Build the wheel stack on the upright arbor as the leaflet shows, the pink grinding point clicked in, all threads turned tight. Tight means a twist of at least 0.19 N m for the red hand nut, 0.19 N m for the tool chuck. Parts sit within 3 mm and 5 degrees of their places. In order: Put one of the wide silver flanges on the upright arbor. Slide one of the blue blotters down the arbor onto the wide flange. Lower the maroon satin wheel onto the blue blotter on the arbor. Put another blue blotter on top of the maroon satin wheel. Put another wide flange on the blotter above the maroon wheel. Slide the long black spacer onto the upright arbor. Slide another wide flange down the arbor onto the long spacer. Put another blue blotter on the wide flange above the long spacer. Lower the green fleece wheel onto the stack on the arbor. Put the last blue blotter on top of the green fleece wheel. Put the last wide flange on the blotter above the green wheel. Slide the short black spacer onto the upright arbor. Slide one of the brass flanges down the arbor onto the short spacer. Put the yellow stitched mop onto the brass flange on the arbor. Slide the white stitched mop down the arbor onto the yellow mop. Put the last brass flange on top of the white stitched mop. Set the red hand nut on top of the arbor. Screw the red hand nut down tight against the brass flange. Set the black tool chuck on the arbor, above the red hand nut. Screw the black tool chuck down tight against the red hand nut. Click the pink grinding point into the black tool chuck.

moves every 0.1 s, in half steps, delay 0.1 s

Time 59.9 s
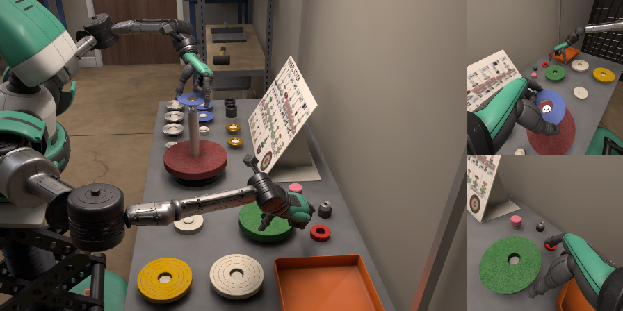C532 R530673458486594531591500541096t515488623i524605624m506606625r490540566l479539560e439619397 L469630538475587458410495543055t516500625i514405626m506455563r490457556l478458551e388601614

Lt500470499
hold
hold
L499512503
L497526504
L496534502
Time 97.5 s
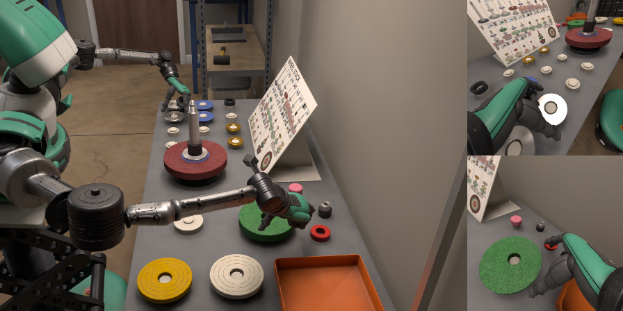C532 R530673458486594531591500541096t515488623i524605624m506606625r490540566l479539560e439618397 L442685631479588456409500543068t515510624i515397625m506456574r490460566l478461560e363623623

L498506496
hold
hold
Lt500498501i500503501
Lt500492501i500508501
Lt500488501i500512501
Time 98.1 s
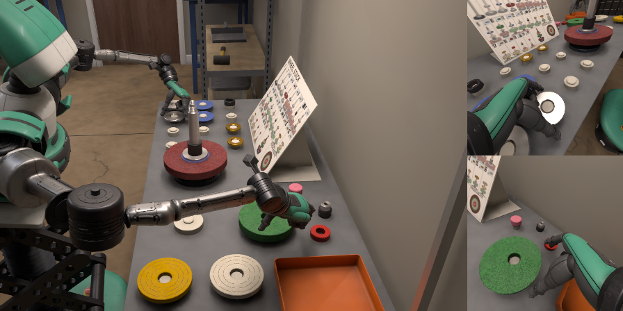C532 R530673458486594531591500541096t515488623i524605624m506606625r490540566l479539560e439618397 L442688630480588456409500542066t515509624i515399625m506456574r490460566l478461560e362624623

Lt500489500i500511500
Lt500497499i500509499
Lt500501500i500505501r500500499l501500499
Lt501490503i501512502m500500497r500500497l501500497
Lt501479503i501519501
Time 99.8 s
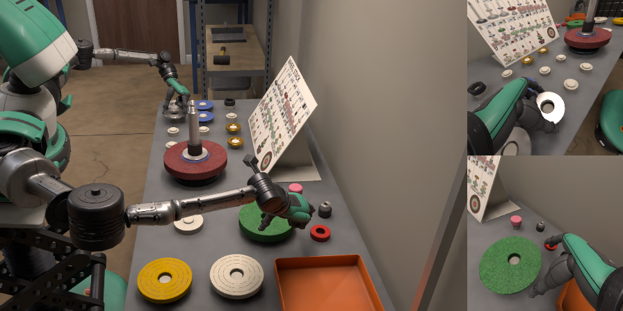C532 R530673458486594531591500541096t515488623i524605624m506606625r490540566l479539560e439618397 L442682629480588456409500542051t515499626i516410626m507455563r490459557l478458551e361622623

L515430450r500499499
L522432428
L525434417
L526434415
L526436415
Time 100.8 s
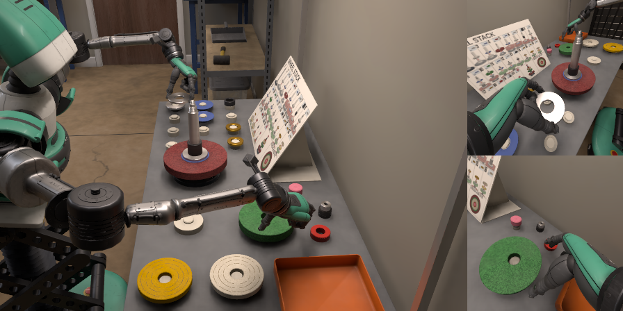C532 R530673458486594531591500541096t515488623i524605624m506606625r490540566l479539560e439618397 L453650591479588456409500542051t515499626i516410626m507455563r490458556l478458551e358617623

L528436414
L526438415
L525438413e544476493
L525438413e549466491
L525438413
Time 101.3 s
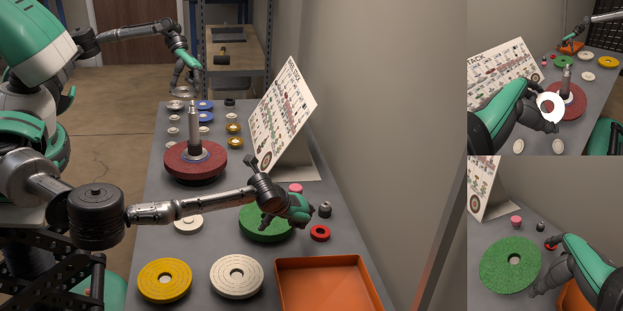C532 R530673458486594531591500541096t515488623i524605624m506606625r490540566l479539560e439618397 L461633566479588456410500543051t515499626i516410626m507455563r490458556l478458551e371611621

L525438413
L527438412t502481501r500499499
L528446414
L523474423
L517504437e534488483
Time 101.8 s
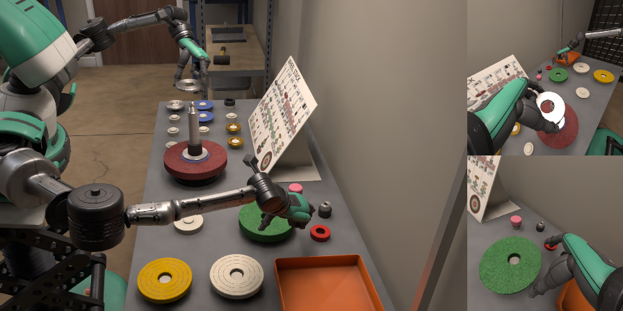C532 R530673458486594531591500541096t515488623i524605624m506606625r490540566l479539560e439618397 L467620545479588456410500543051t515499626i516410626m507455563r490457556l478458551e383604616

L509526464e512498494
L503534487e501506502
L498532501e496510505
L499522503
L498512501
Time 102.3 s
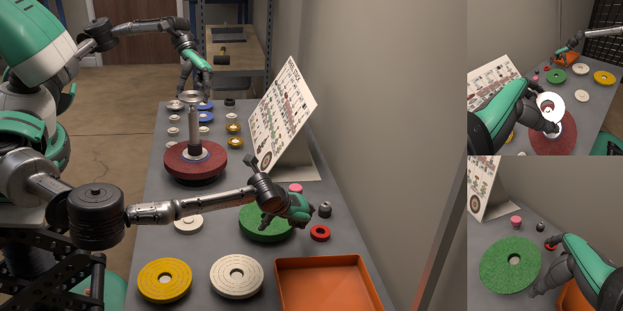C532 R530673458486594531591500541096t515488623i524605624m506606625r490540566l479539560e439618397 L469626539479588456409500543051t516499626i516410626m507455563r490457556l478458551e387603614

hold
hold
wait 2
L501514502
L501528502
L501536502
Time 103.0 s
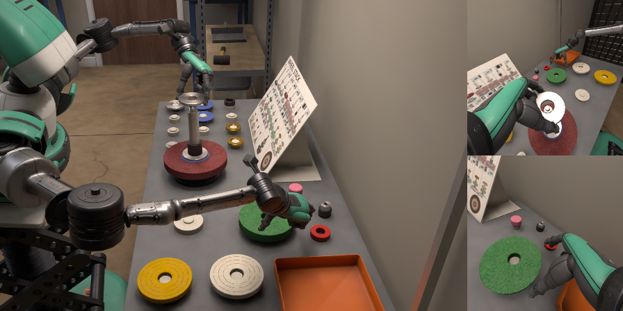C532 R530673458486594531591500541096t515488623i524605624m506606625r490540566l479539560e439618397 L469628539480588456409500542051t516499626i516410626m507455563r490457556l478458551e387604615

L500532500
L500524500
L497514499
L496508502
L495508503
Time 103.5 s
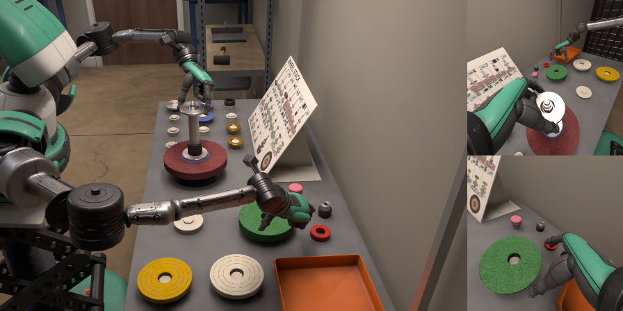C532 R530674458486594531591500541096t515488623i524605624m506606625r490540566l479539560e439618397 L469636539479587456410500543051t516499626i516410626m507455563r490457556l478458551e386607616

L500504504
L506502504
L506502499t500482501
L504502494
L498500492
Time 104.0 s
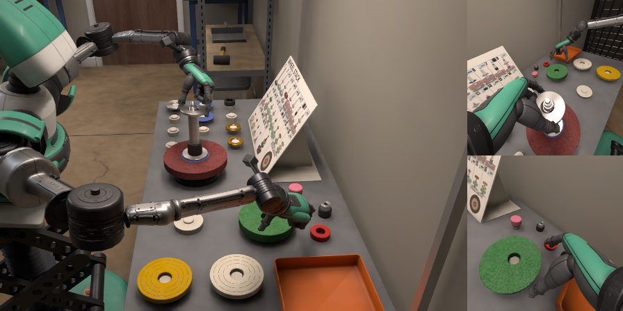C532 R530673458486594531591500541096t515488623i524605624m506606625r490540566l479539560e439618397 L470637539479587456410500543051t517499626i516410626m507455563r490457556l478458551e387608616

L495500494
L494500501
L496500505
L497500504
L500502500
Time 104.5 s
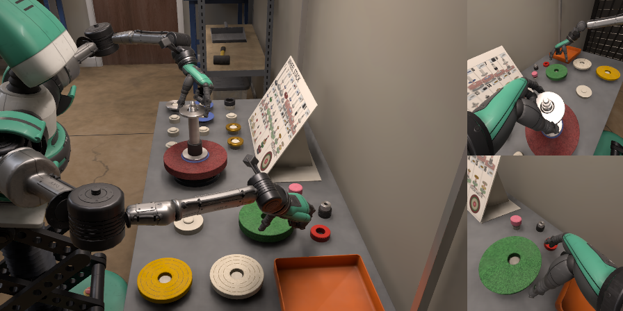C532 R530674458486594531591500541096t515488623i524605624m506606625r490540566l479539560e439618397 L469637539480587456409500542051t515499626i516410626m507455563r490457556l478458551e386608616

L502506499
L502510499
L500524500
L500540500e498504501
L500560500
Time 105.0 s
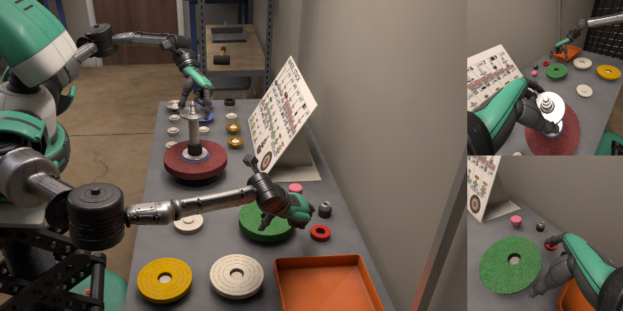C532 R530673458486594531591500541096t515488623i524605624m506606625r490540566l479539560e439618397 L469641539479588456409500543051t515499626i516410626m507455563r490457556l478458551e386609616

L500570500
L500576500
L500564500
L500548500
L500534500t500485501i500515500
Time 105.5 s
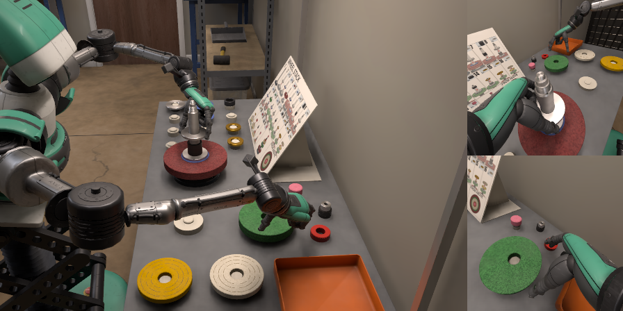C532 R530674458486594531591500541096t515488623i524605624m506606625r490540566l479539560e439618397 L469657539479587456410500543051t515499626i516410626m507455563r490457556l478458551e386614617

L500518500t500495501i500505501
L500508500t500501500i500499500
L500500500t500501500
L500496500t500501500i500498500
Lt500501500i500498500
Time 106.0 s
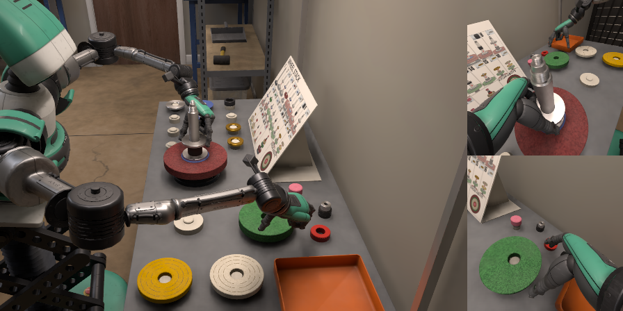C532 R530673458486594531591500541096t515488623i524605624m506606625r490540566l479539560e439618397 L469662539480587456410500543055t515502626i515408626m507455563r490457556l478458551e386616617

Lt500504499i500493500m500500502r500501501l500501501
Lt500507498i500491499m500501506r500501502l500500503
Lt500508498r500501505l500501504
L498498501i500497499m500500506r500501504l501503504
L502484513t500501500m500500506r500501506l501502505
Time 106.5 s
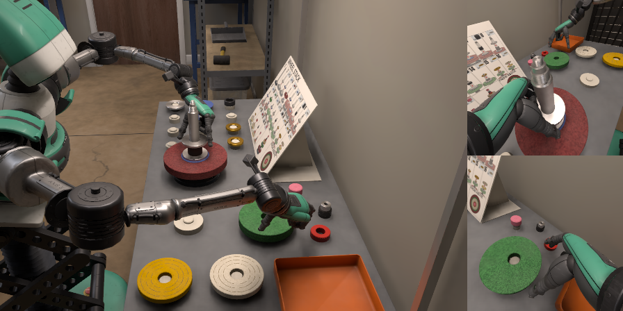C532 R530674458486594531591500541096t515488623i524605624m506606625r490540566l479539560e439618397 L469662539480587456409500542066t515509624i515399625m507456568r490458558l478459554e386616617

L506470529r500501505
L505470549500494500500i500497499r500501504
L502480564500488500500t500502499i500495498r500500502l500500501e464490514
L498490571499478503500i500494498m500500501r500500501
L494498573499468503500r500500501
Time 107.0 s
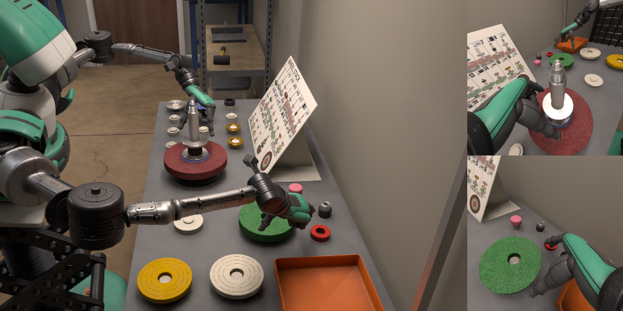C532 R530674458486594531591500541096t515488623i524605624m506606625r490540566l479539560e439618397 L470657548481588455408500539067t515510624i515399625m507456574r490460565l479461559e382614618

L493506578501462502500
L490512586500460500500
L490516590500462500500
L490520595499462503500
L490520595499460503500
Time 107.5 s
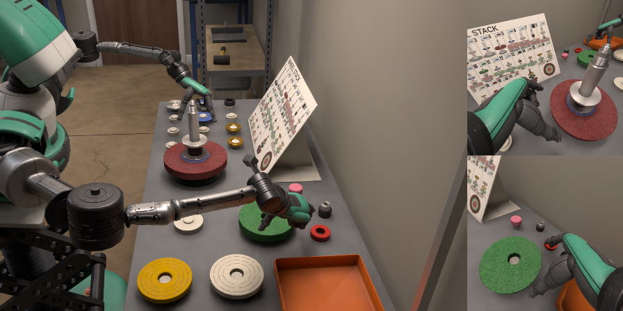C532 R530673458486594531591500541096t515488623i524605624m506606625r490540566l479539560e439618397 L469659572497587451400499504071t515512623i515396624m507456574r490460566l478461559e363617623

L488520596501460502500
L488520596501462502500
L488520596501462502500
L488520596501460502500
L490520595501460502500
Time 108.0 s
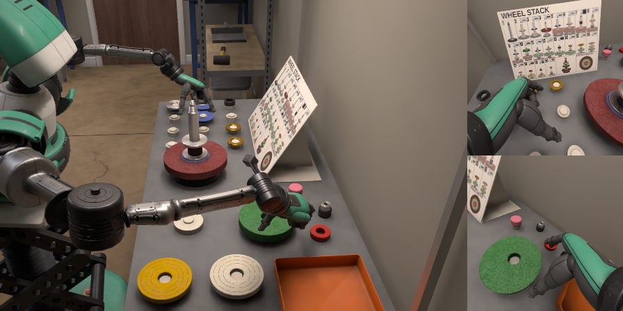C532 R530673458486594531591500541096t515488623i524605624m506606625r490540566l479539560e439618397 L467664594512587452404497472071t515512623i515396624m507456574r490460566l478461559e353619623

L490520595501460502500
L489520593501460502500
L489520589501460502500
L490516582501462502500
L493514573501462502500
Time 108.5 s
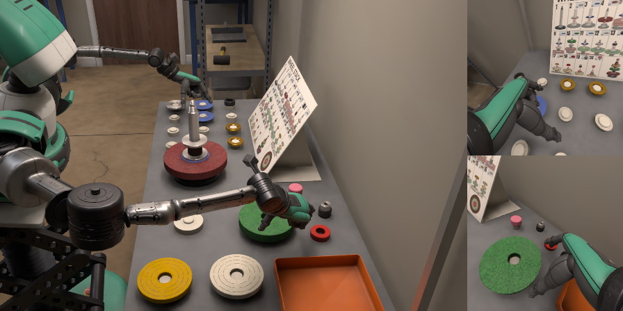C532 R530673458486594531591500541096t515488623i524605624m506606625r490540566l479539560e439618397 L465669619527587459420496440071t515512623i515396624m507456574r490460566l478461559e347620622

L493514564500464500500
L494514559500472500500
L496516554501484502500
L503520532
L507522510502498499500
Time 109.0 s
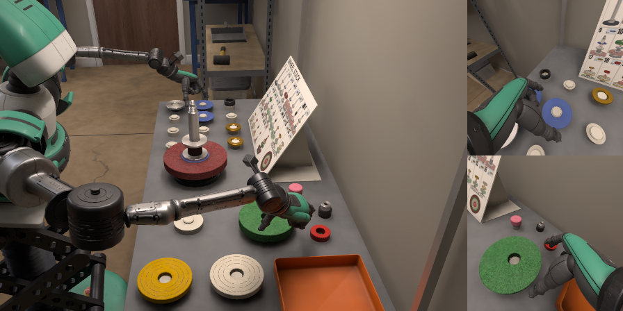C532 R530673458486594531591500541096t515488623i524605624m506606625r490540566l479539560e439618397 L464674637536587467439495421071t515512623i515396624m507456574r490460566l478461559e347620622

L505516497
hold
hold
hold
hold
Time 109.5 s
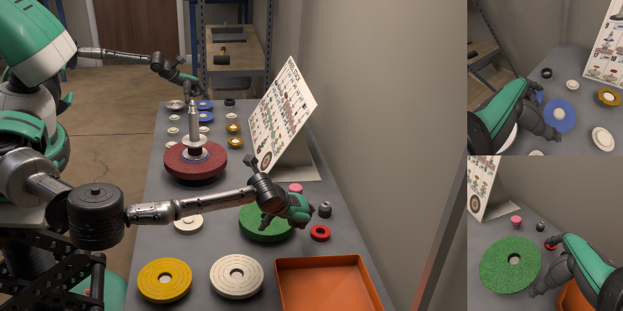C532 R530673458486594531591500541096t515488623i524605624m506606625r490540566l479539560e439618397 L465677638536587468440496420071t515512623i515396624m507456574r490460566l478461559e348621622

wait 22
L504518491
L511536481
L514546475
L517546476
L517542480
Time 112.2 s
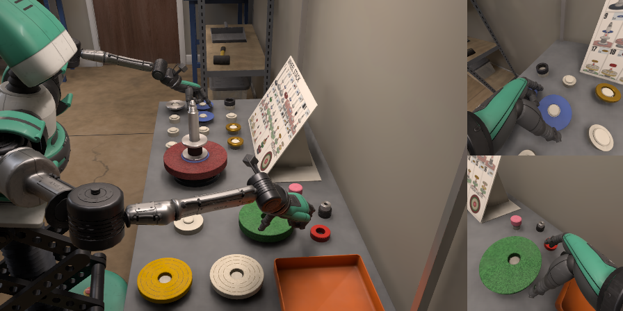C532 R530674458486594531591500541096t515488623i524605624m506606625r490540566l479539560e439618397 L468685633536587467439495421071t515512623i515396624m507456574r490460566l478461559e352622623

L513534486
L507518492
hold
hold
hold
Lt500489501i500506501
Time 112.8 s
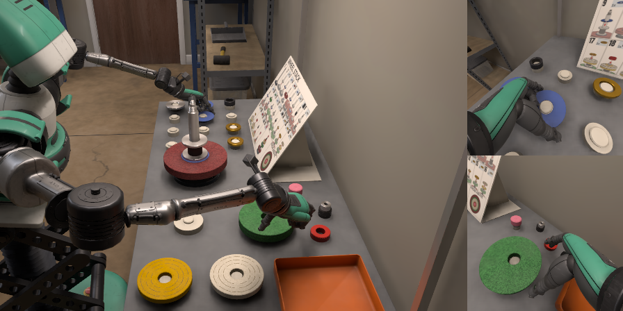C532 R530673458486594531591500541096t515488623i524605624m506606625r490540566l479539560e439618397 L469690631536587467440495420071t515512623i515396624m507456574r490460566l478461559e355622623

Lt500483501i500511501
Lt500484501i500512500
Lt500494502i500503501
Lt500485502i500512503m500500497r500499498l501499498
Lt501474501i501524503r500500497
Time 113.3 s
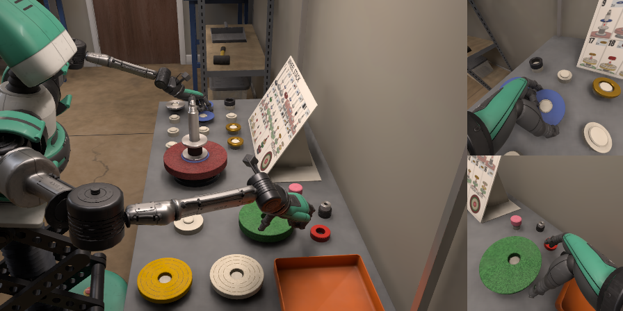C532 R530673458486594531591500541096t515488623i524605624m506606625r490540566l479539560e439618397 L469690631536587467440495420057t515502624i515402626m507456574r490460566l478461559e355622623

Lt501470500i501530502m500500497l501499497
Lt501469499i501529501m500500497r500500497
Lm500500497r500500497l500500498
Lt501468499i501527501m500500497r500500497l500500498
Lm500500497r500500497l500500498
hold
Lm500500497r500499497l500499498
hold
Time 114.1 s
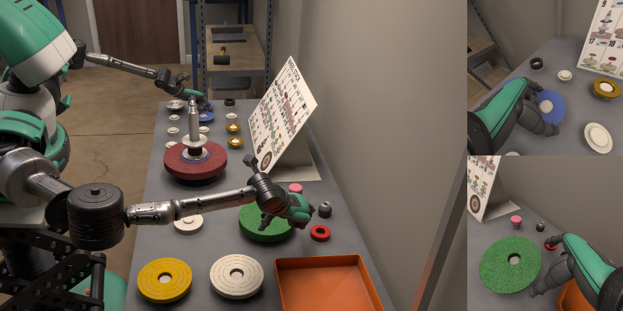C532 R530673458486594531591500541096t515488623i524605624m506606625r490540566l479539560e439618397 L469690631536587468440496420055t515501625i516405627m507456566r491459558l479459553e355622623

Lm500500497l500499498
L500492500t502469499m500499498r499499499
L500478500
L501458493
L499442480r500499499
L499438467500506500500
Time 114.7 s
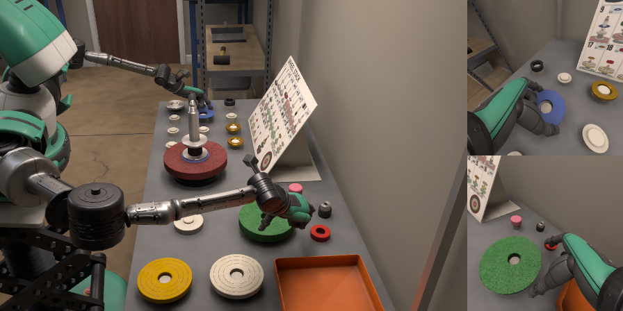C532 R530674458486594531591500541096t515488623i524605624m506606625r490540566l479539560e439618397 L470684630536587468440495420055t515501625i516405627m507455563r490458557l478459551e353621623

L500444455500518500500
L501450445498528501500
L501450436498534501500
L503444427500538500500
L501440419500540500500
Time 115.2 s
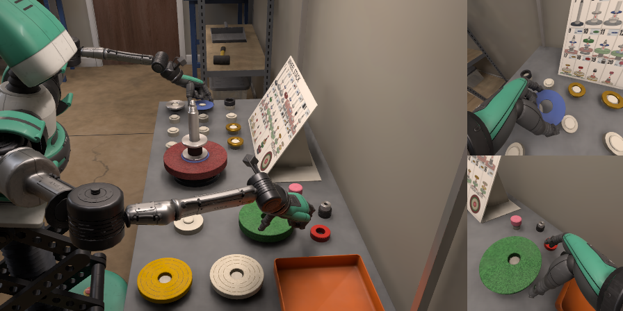C532 R530673458486594531591500541096t515488623i524605624m506606625r490540566l479539560e439618397 L469671618530587462427495432055t515501625i516405627m507455563r490458556l478459551e351620623

L502438411500540500500
L501436410498538501500
L503436409498538501500
L503436409500540500500
L503436409500540500500e537482501
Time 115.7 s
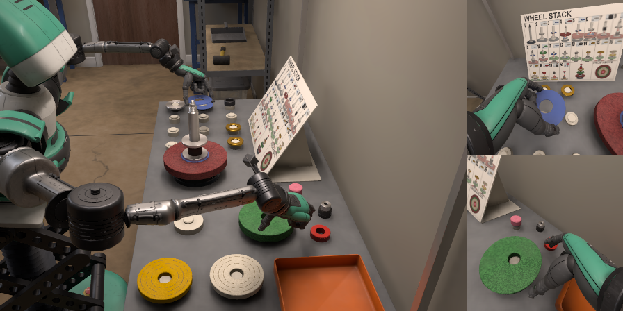C532 R530673458486594531591500541096t515488623i524605624m506606625r490540566l479539560e439618397 L469655595515587454408495461055t515501625i516405627m507455563r490458556l478459551e355619623

L501436410498540501500
L503434409498538501500
L502438407498538501500
L502436407500538500500
L501436410500538500500
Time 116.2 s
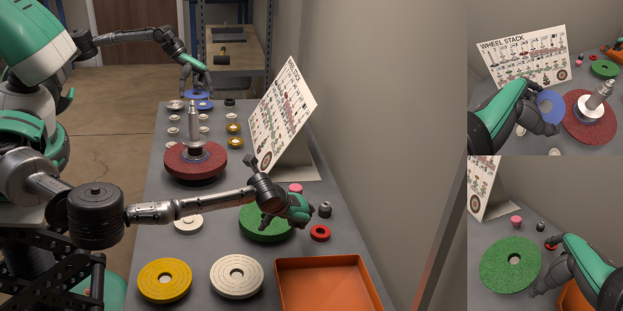C532 R530674458486594531591500541096t515488623i524605624m506606625r490540566l479539560e439618397 L469639571498587452400495495055t515501625i516405627m507455563r490458556l478459551e367614622

L502438411499538498500e561470482
L502444416497538499500
L502452425498538501500
L502462434500538500500
L500480444500530500500
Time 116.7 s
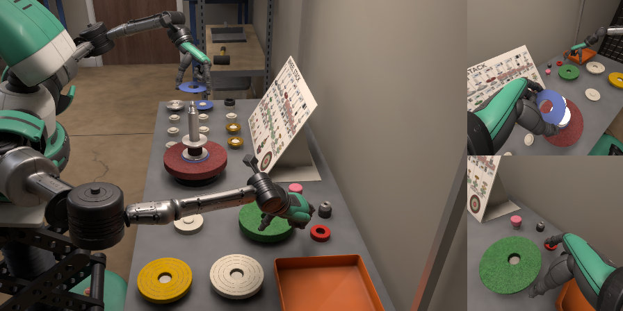C532 R530673458486594531591500541096t515488623i524605624m506606625r490540566l479539560e439618397 L469624549482587455405495530055t515501625i516405627m507455563r490458556l478459551e384608617

L499502449
L499522462498504501500
L500534482
L500536496
L498530501
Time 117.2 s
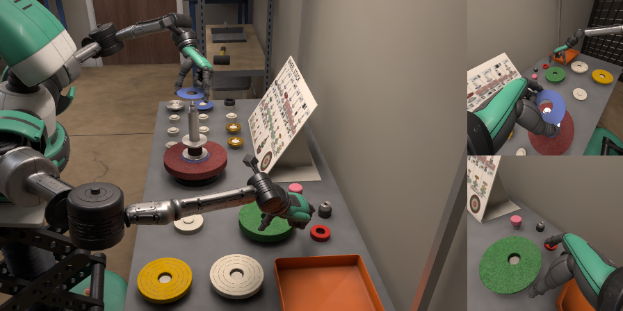C532 R530673458486594531591500541096t515488623i524605624m506606625r490540566l479539560e439618397 L469626538475587458410495543055t515501625i516405627m507455563r490458556l478459551e391609614

L498520501
hold
hold
hold
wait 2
L500514500503500496500
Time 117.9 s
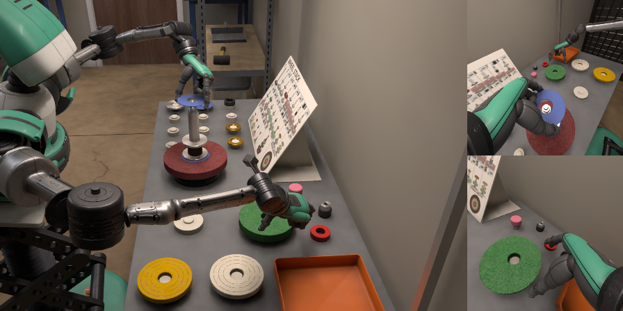C532 R530674458486594531591500541096t515488623i524605624m506606625r490540566l479539560e439618397 L469630538475587458410495542055t515501625i516405627m507455563r490458556l478459551e390610614

L500528500505500493500e491500505
L500536500
L500530500
L498524501
L498516501
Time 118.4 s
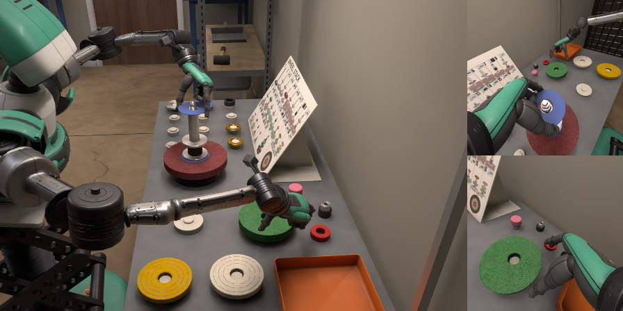C532 R530674458486594531591500541096t515488623i524605624m506606625r490540566l479539560e439618397 L469637538478589460410497542055t515501625i516405627m507455563r490458556l478459551e389611615

L496510502
L496508502
L499504503
L504504503
L506502499
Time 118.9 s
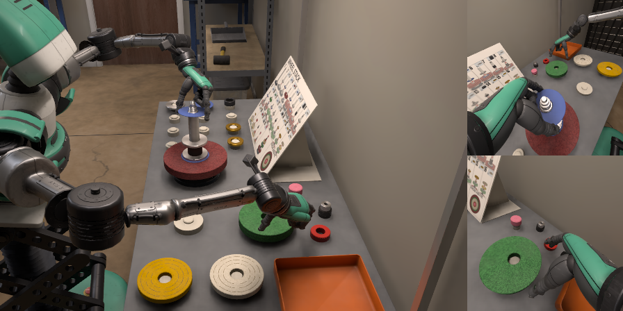C532 R530673458486594531591500541096t515488623i524605624m506606625r490540566l479539560e439618397 L469639539478589460409497542055t516500625i516405626m507455563r490458556l478459551e388612616

L506502495
L502500495
L497500495
L496500500
L496500505
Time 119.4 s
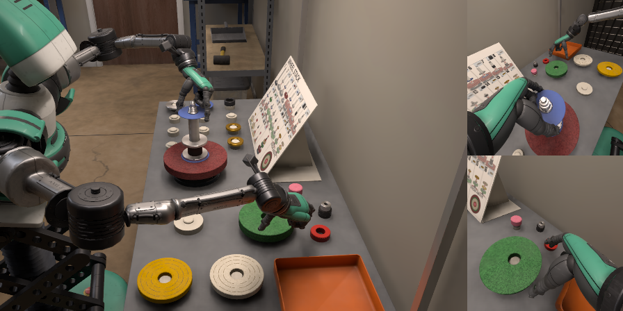C532 R530674458486594531591500541096t515488623i524605624m506606625r490540566l479539560e439618397 L469639538478589460409497542055t515501624i515406627m507455563r490458556l478459551e389612615

L497502504
L502502499
L502506499
L502508499
hold
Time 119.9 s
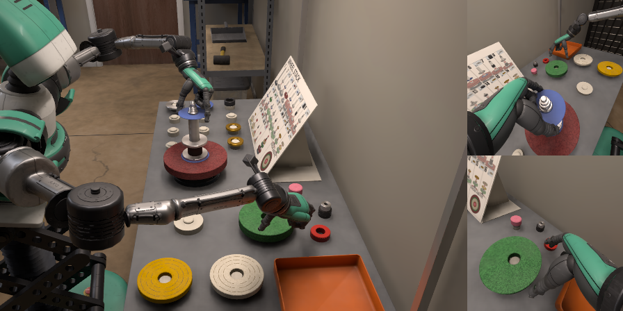C532 R530673458486594531591500541096t515488623i524605624m506606625r490540566l479539560e439618397 L469641538478589460409497542055t516501624i516405627m507455563r490458556l478459551e388613616

L500502500
hold
hold
hold
hold
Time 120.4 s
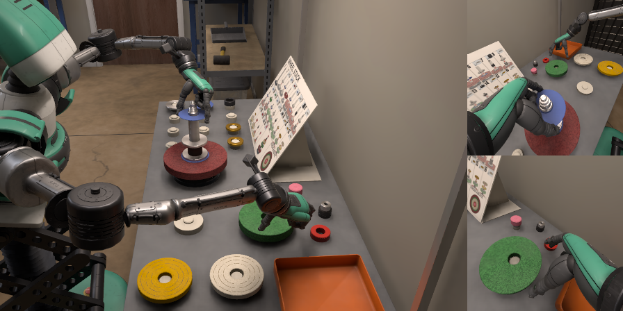C532 R530673458486594531591500541096t515488623i524605624m506606625r490540566l479539560e439618397 L469641538478589460409497542055t516501624i516405627m507455563r490458556l478459551e388613616

L500516500
L500536500
L500558500
L500568500e496514502
L500566500e496516502
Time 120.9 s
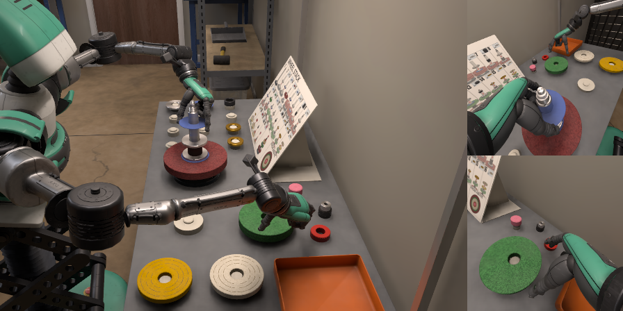C532 R530673458486594531591500541096t515488623i524605624m506606625r490540566l479539560e439618397 L469650538478589460410497543055t516501624i516405627m507455563r490458556l478459551e388615616

L500556500e498516501
L500544500
L500530500t500477500i500520502
L500518500t500492501i500507501
Lt500501500i500500501
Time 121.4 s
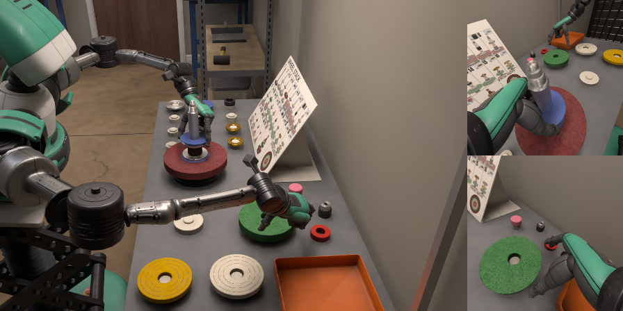C532 R530673458486594531591500541096t515488623i524605624m506606625r490540566l479539560e439618397 L469662538478589459409497542056t516501624i515404626m507455563r490458556l478459551e387619616

Lt500501500i500499500
L500498500t500501500i500499500
Lt500501500i500499500
Lt500505500i500496499m500500502r500501501l500501501
Lt500509498i500494498m500501505r500503503l500501504
Li500493498m500500506r500501506l500501503
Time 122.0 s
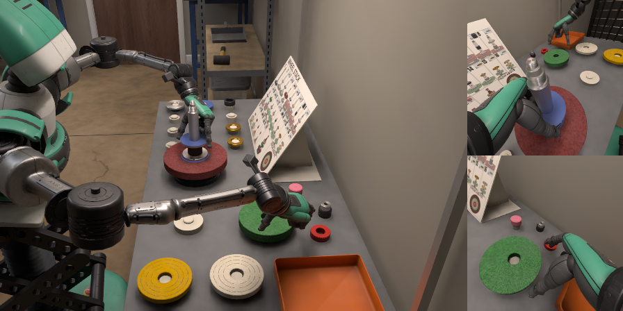C532 R530673458486594531591500541096t515488623i524605624m506606625r490540566l479539560e439618397 L469662538478589459409497542065t516508624i516399625m507455564r490458557l478459552e387619616

Lt500503499i500496499m500500506r500501505l501501506
Lm500500506
Lm500501504r500500502l501501504
Lm500501504r500500502l500500502
Lr500500502l500500501
Lm499500503r500500502
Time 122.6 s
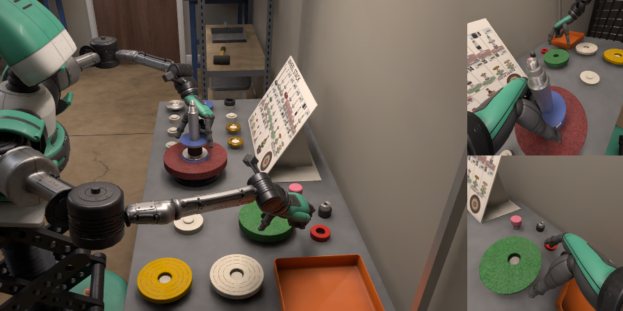C532 R530673458486594531591500541096t515488623i524605624m506606625r490540566l479539560e439618397 L469662538478589459409497542071t516512623i516396624m507457574r490460564l479461559e387619616

Lr500500502
hold
Lm500499501
hold
hold
hold
hold
Lm501500500
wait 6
Lm499499500
L499496498
L500480500
L502458504500498500500
L504430507501494497500m500501500
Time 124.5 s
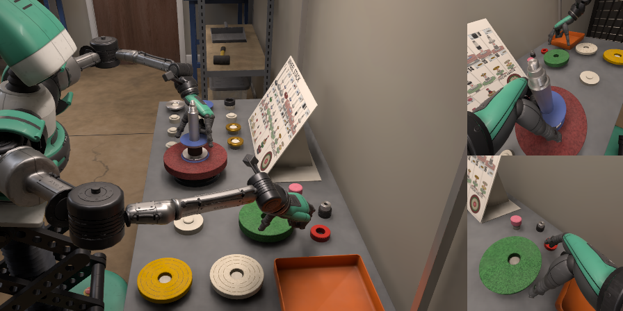C532 R530674458486594531591500541096t515488623i524605624m506606625r490540566l479539560e439618397 L469661539478589459410497542071t516512623i516396624m506456575r490460566l479461559e387619616

L504410512502492499500
L505396513502494499500e503460496
L506394512500494500500
L509392513500492500500
L510394511501492502500
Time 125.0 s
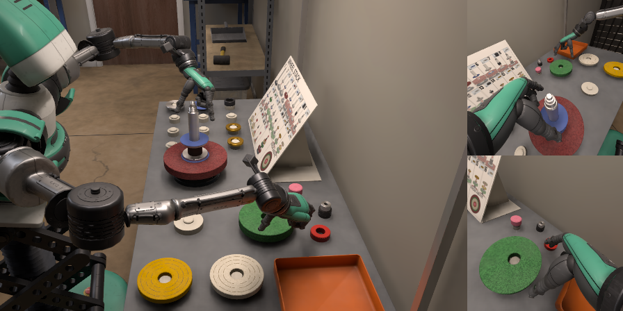C532 R530674458486594531591500541096t515488623i524605624m506606625r490540566l479539560e439618397 L470638541481589459407498537071t516512623i516396624m506456575r490460566l479461559e387611616

L516402501503492501500
L524420485502488499500e530458476
L536460466504480498500e532466475
L546504449504472500500e535474471
L549542439504470500500e539486471
